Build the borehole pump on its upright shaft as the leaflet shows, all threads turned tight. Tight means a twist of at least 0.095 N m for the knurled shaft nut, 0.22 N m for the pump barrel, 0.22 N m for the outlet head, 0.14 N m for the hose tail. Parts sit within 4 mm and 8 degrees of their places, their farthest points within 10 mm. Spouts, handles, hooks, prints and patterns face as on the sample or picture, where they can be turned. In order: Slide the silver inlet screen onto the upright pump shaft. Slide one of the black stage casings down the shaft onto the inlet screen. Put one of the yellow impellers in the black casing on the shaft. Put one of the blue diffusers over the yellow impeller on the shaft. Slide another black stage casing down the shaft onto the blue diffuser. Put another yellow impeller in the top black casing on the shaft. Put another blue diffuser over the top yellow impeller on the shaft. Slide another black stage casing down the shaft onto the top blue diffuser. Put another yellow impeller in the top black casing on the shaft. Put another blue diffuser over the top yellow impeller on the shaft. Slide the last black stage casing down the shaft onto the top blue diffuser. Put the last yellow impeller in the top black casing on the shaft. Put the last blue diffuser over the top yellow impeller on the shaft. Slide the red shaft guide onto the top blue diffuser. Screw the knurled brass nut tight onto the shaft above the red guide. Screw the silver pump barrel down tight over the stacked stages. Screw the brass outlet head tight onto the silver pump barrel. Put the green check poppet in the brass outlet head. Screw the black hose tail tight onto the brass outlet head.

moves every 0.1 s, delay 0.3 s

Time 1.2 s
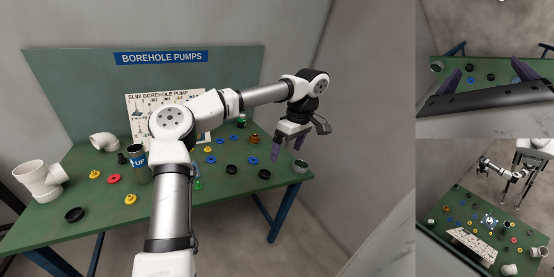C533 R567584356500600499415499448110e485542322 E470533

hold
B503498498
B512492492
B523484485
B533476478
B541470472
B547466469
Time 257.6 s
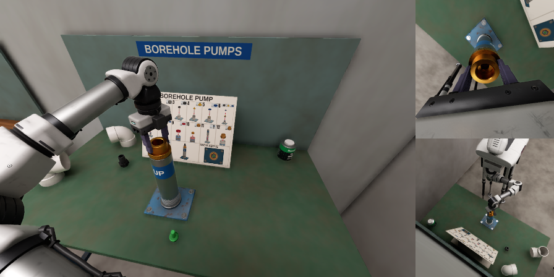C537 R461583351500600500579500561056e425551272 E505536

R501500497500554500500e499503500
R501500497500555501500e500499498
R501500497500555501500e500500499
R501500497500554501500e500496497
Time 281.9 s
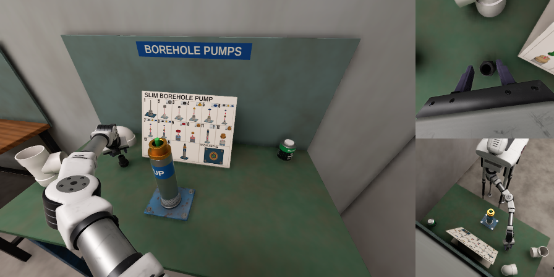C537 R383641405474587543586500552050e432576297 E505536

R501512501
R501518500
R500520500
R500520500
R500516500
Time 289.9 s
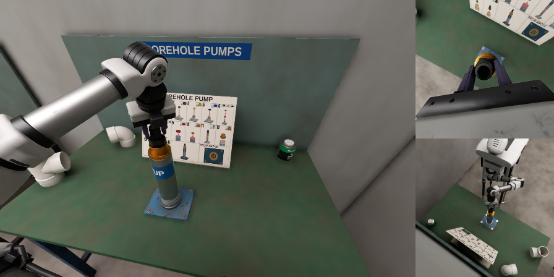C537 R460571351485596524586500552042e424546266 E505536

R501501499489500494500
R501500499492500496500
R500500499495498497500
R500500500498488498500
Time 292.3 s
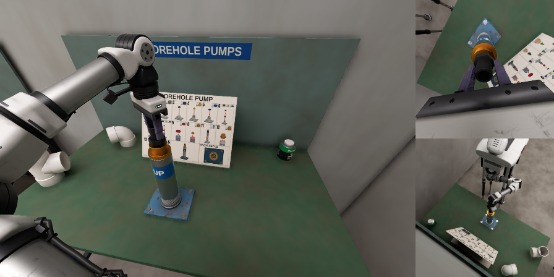C537 R461571351500600500428500569031e428542272 E505536

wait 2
R499500500500515500500
R499500501500531501500
R499500501500542501500
R499500501500550501500e499504503
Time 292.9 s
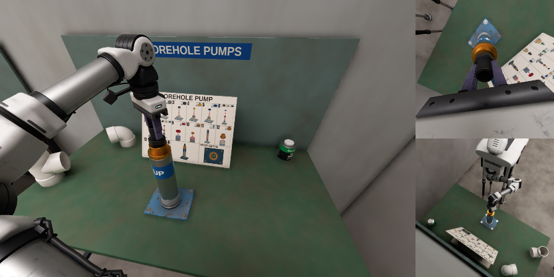C537 R461571351500600500439500579030e428543272 E505536

R500500501500554501500
R500500501500554501500e500500500
R500500501500555501500e500501501
R500500501500555501500e501497499
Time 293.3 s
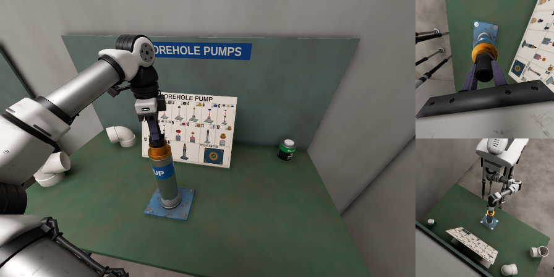C537 R461572351500600500508500600030e427546274 E505536

R500500501500555501500
R500500501501555501500e501498499
R500500501501555501500e500499499
R500500501501554501500e501496498
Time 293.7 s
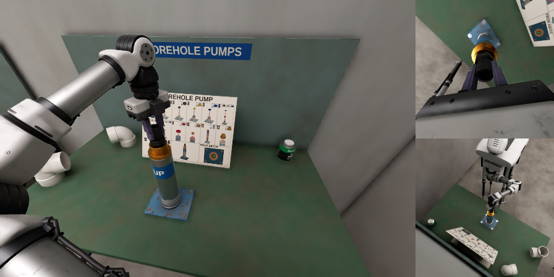C537 R461572350500600500578500563030e427547275 E505536

R500500501500554501500e500501501
R501500501500554501500e500499498
R501500501500555501500e500501500
R500500500500555501500e501496498
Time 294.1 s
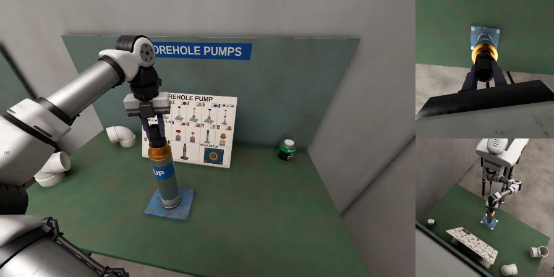C537 R461572350500600500600500497030e427546274 E505536

R500500500500554501500
R501500500501554501500e500498498
R501500500500554501500e500500499
R500500500500554501500e501496498
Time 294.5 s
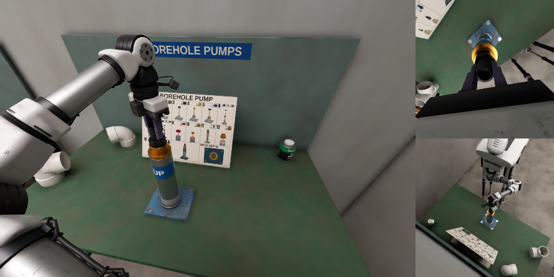C537 R461572350500600500567500426030e427547274 E505536

R500500500501554501500e499501500
R500500500501554501500e500498498
R500500500500554501500e500501500
R500500500500554501500e500499498
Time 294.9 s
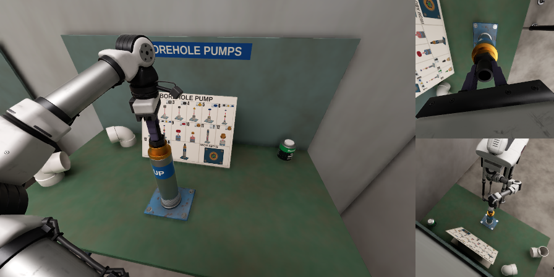C537 R461572350500600500493500400030e427547274 E505536

R500500500501554500500e499502500
R500500500501554500500e500498498
R500500500501554501500e499502501
R500500500501553501500
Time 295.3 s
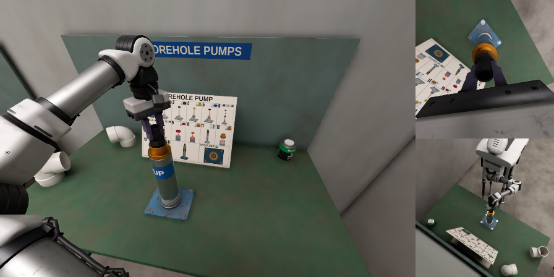C537 R461572350500600500423500436030e427546274 E505536

R500500500500547500500e499506503
R499500500500537500500e501496498
R499500500501521500500
hold
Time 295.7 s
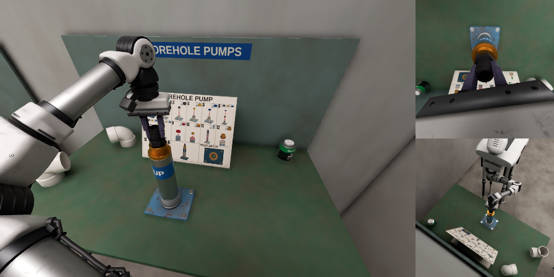C537 R461572351500600500400500508030e426548275 E505536

hold
R499500500500500500510
hold
hold
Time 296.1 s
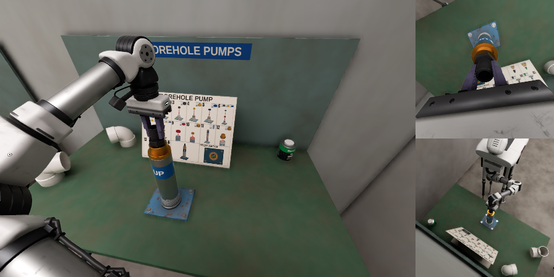C537 R461572351500600500404500526030e426548275 E505536

hold
hold
hold
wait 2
R501500501500497500500
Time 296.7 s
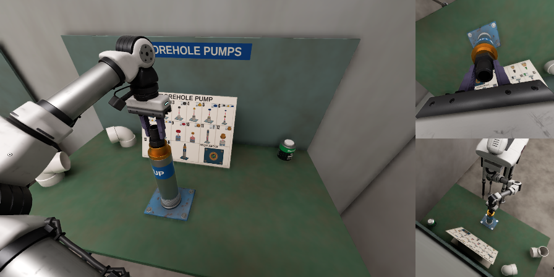C537 R461572351500600500403500526040e426548275 E505536

R500500500500485500500
R500500500500471500500
R500500500500458500500e504484491
R500500499500450500500e504486492
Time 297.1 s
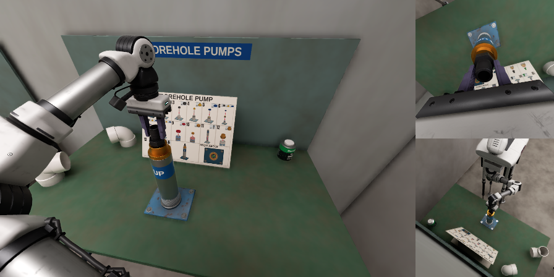C537 R461572351500600500401500511040e427547274 E505536

R500500499500447500500e502493495
R501500500501446500500e500498498
R500500500500446500500e500499499
R500500500500446499500e500500500
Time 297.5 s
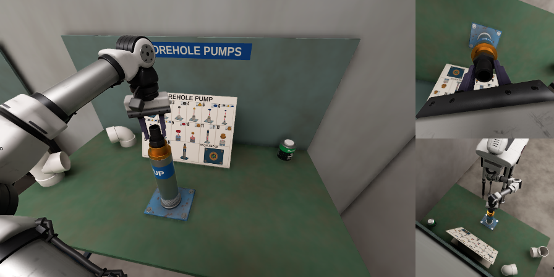C537 R461572350500600500414500450040e428542272 E505536

R500500500500446499500e500501500
R500500500500446500500e500501500
R500500500500446500500e500500500
R501500500501446500500e500499500
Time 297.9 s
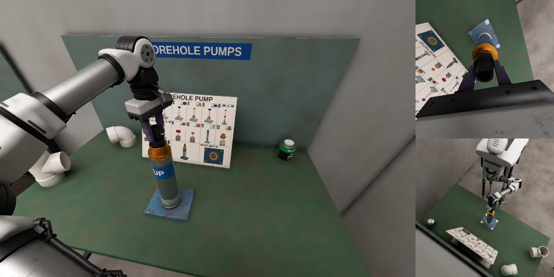C537 R461572350500600500487500401040e428542271 E505536

R501500500500446500500e499502501
R500500500500446499500e499503501
R500500501500446499500e500501500
R500500500500445500500e500500500
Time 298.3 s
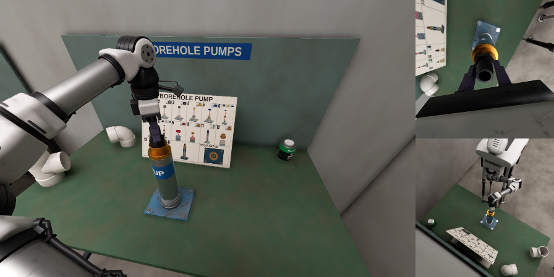C537 R461572350500600500555500416040e428542272 E505536

R500500500500446500500e500499500
R500500500500446500500e500499499
R500500501500446500500e501499499
R500500501500446500500e500501501
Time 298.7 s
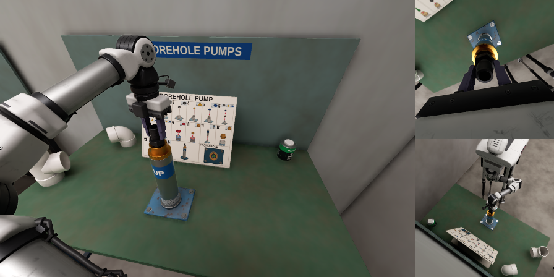C537 R461572351500600500598500482040e428542272 E505536

R500500500500446500500e499502501
R500500500500446500500e500500500
R500500500501446500500e500499499
R500500501501445500500e500499499
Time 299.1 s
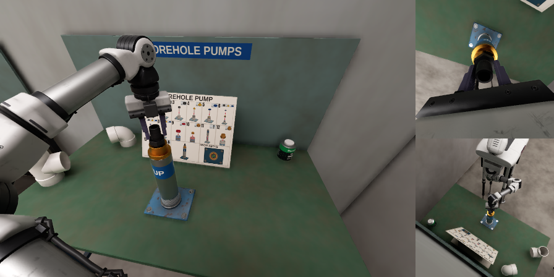C537 R461572351500600500575500567040e428542272 E505536

R500500500500445500500e500500500
R499500500500446499500e500500500
R499500500500446499500e500501500
R499500500500447500500e500500500
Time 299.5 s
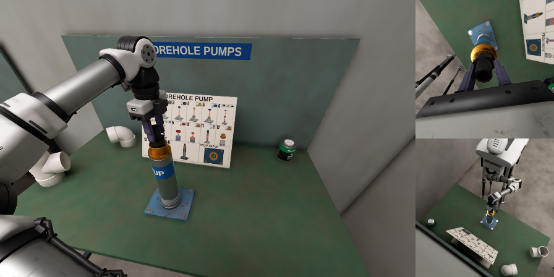C537 R461572351500600500503500600040e428542272 E505536

R500500500500454500500e500501501
R500500500500464500500
R500500500500479500500
R500499500500492500500
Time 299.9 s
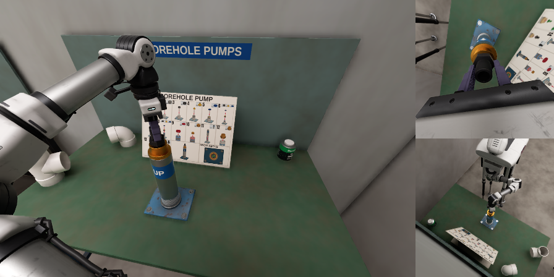C537 R461572351500600500441500581040e428542272 E505536

hold
R500501500500501500479
hold
R500500500
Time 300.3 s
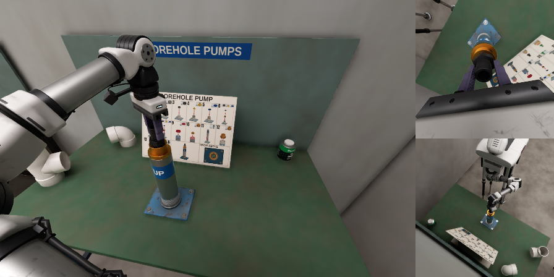C537 R461572351500600500426500568040e429540271 E505536

hold
hold
hold
R499500501500502500500
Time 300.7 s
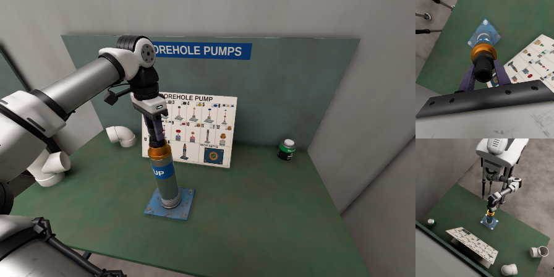C537 R461572351500600500427500568031e429540271 E505536

R499500501500514500500e497509504
R499500501500529500500
R499500501500542500500
R500500501500551500500e497509505
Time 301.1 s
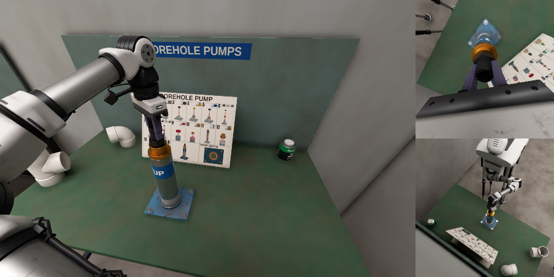C537 R461572351500600500438500578030e428542272 E505536

R500500501500554500500e499504503
R500500501500555500500e500500501
R500500501500555501500e500501501
R500500501500555501500e501499500
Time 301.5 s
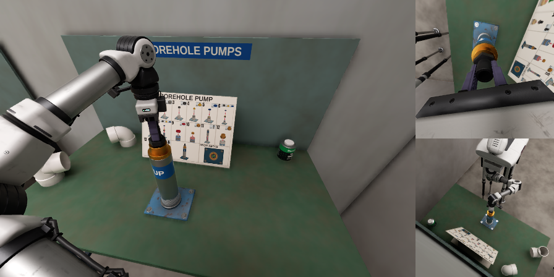C537 R461572351500600500497500600030e427546274 E505536

R500500502500555501500e501500501
R500500501500555501500e500500500
R500500501500556501500e500500501
R500500501500556501500e501498500
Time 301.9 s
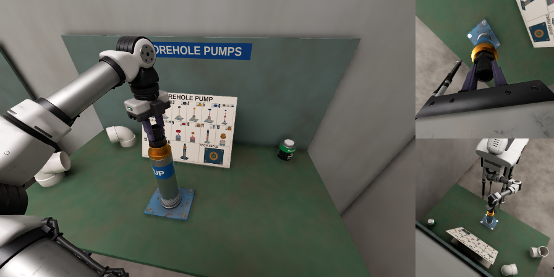C537 R461572351500600500570500571030e427546274 E505536

R500500501500555501500e500500500
R500500501500555501500e500499499
R500500501501555501500e500499500
R501500501501555501500e501498499
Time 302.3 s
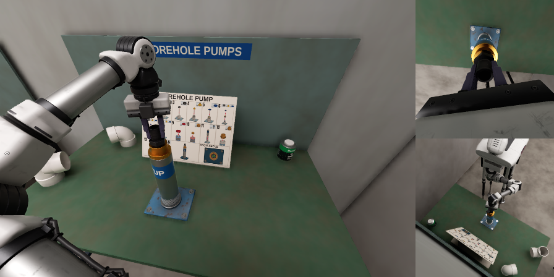C537 R461572350500600500600500497030e427547274 E505536

R501500501501555501500e500500500
R500500501501555501500e500499499
R500500501501555501500e500500500
R500500500501555501500e500499499
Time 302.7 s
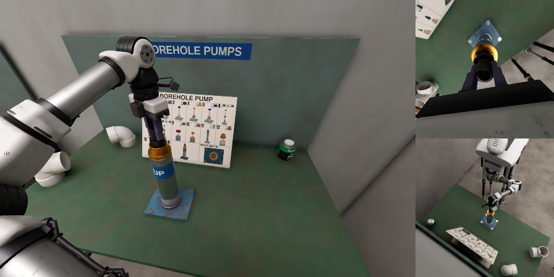C537 R461572350500600500567499425030e427546274 E505536

R500500500501555501500e500500500
R500500500501555501500e500499499
R500500500501554501500e500500500
R500500500501554500500e500499499
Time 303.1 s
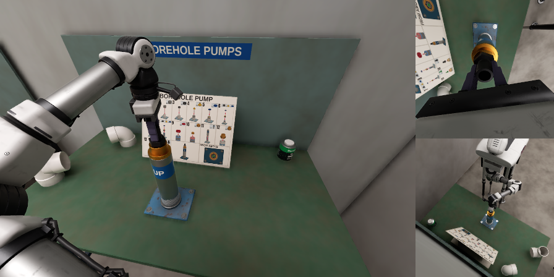C537 R461573350500600500491500400030e427546274 E505536

R500500500500555500500e500500500
R500500500500555501500e500499499
R500500500500554500500e499502500
R499500501500553500500
